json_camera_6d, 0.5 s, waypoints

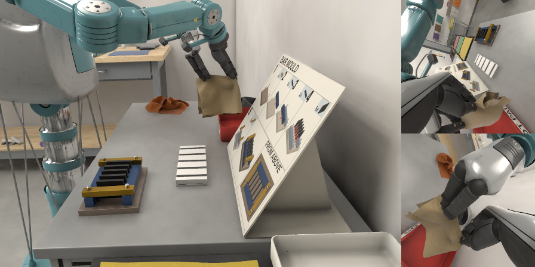R 93 -178 1048, 50 81 30, -2 -34 94, 0, tips 15 39 125, 22 50 126, 5 47 123. L 12 -174 1049, 49 81 31, -1 -35 94, 0, tips 15 -39 125, 21 -51 125, 6 -50 126. Base. Camera 383, -3 -94 -34
{"right": {"position": [0.093, -0.178, 1.048], "rotation": [-0.867, 0.473, 0.155, -0.017, -0.339, 0.941], "gripper": 0.000, "thumb": [0.015, 0.039, 0.125], "index": [0.022, 0.050, 0.126], "middle": [0.005, 0.047, 0.123]}, "left": {"position": [0.012, -0.174, 1.049], "rotation": [-0.869, 0.469, 0.159, -0.015, -0.345, 0.938], "gripper": 0.000, "thumb": [0.015, -0.039, 0.125], "index": [0.021, -0.051, 0.125], "middle": [0.006, -0.050, 0.126]}, "base": [0.000, 0.000, 0.000]}

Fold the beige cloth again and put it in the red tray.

{"right": {"position": [0.093, -0.179, 1.048], "rotation": [-0.866, 0.476, 0.157, -0.015, -0.338, 0.941], "gripper": 0.000, "thumb": [0.020, 0.072, 0.108], "index": [0.018, 0.027, 0.114], "middle": [0.005, 0.041, 0.119]}, "left": {"position": [0.010, -0.174, 1.048], "rotation": [-0.867, 0.472, 0.158, -0.016, -0.345, 0.939], "gripper": 0.000, "thumb": [0.019, -0.073, 0.107], "index": [0.019, -0.031, 0.114], "middle": [0.005, -0.038, 0.119]}, "base": [0.000, -0.001, 0.000]}
